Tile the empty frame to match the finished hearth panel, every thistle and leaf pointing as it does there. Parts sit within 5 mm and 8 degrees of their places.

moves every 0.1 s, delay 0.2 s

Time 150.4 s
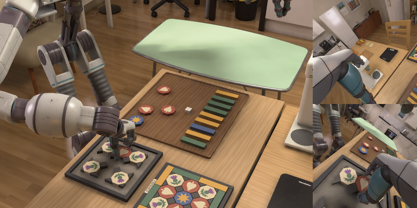C536 R463775554500600500549500587042t521515653i521601655m509554592e345710550 L590660611500600500435499576119t522514652i530370654m506370654e577681716

R524490536500499500500e518505498
R529495543e524509498
R530497546e526512500
R530500547e528515502
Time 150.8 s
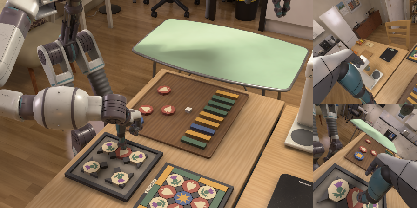C536 R471769566500600499549501587042t521515653i521601655m509554593e350711550 L590660611500600500435499576119t522514652i530370654m506370654e577681716

R530499545501499499500e530514503
R529500546e532515504
R529500546e533515505
R530500546e535515506
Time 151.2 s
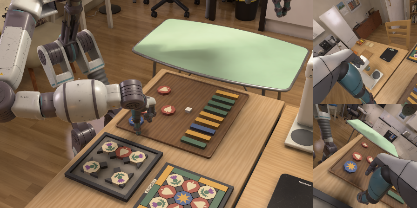C536 R484769585500600500548500588042t521515654i521601655m509554593e362717550 L590660611500600500435499576119t522514652i530370654m506370654e577681716

R530500546
R529501546500499499500
R528501544
R525502539
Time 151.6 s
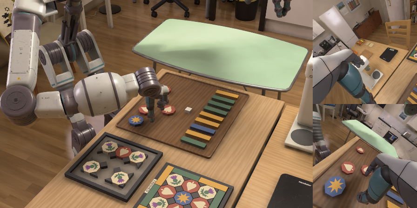C536 R497769605500600500548500588042t521515654i521601655m509554593e377723552 L590660611500600500435499576119t522514652i530370654m506370654e577681716

R520503531
R511504518
R504505507
hold
